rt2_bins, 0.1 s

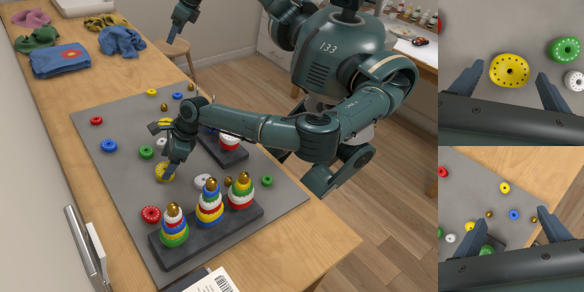R 457 -303 257, 32 -24 -92, -58 -81 1, 77. L 600 77 52, 39 -10 -92, -22 -98 1, 81. Base. Camera 716 672 700, -31 -65 -69, -93 37 6

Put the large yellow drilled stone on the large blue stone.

0 128 128 128 128 128 128 76 128 128 121 128 128 128 68 128 128 128
